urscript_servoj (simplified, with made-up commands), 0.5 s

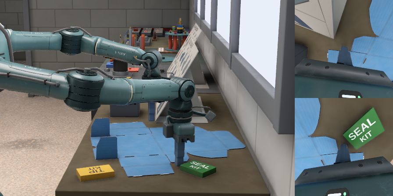R joints 79 23 -87 52 -97 83 -154, 606 -199 812, 0 1 -100, 6 -100 -1, 0. L joints 88 20 -102 50 -83 79 -154, 612 188 832, -1 0 -100, -7 -100 0, 0. Torso joints 336. Base. Camera 254 -1442 1305, 20 95 -23, 98 -21 0
right: servoj([1.3816, 0.3954, -1.5107, 0.9053, -1.6873, 1.4512, -2.6897])
right: rq_move(255)
left: servoj([1.5322, 0.3480, -1.7814, 0.8761, -1.4544, 1.3829, -2.6928])
left: rq_move(255)
set_torso([0.336])
set_base([0.000, 0.000, 0.0000])

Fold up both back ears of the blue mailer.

right: servoj([1.3736, 0.3894, -1.5112, 0.8903, -1.6860, 1.4434, -2.6986])
left: servoj([1.4919, 0.3222, -1.7877, 0.8340, -1.4698, 1.3453, -2.7082])
set_base([0.000, 0.000, 0.0001])
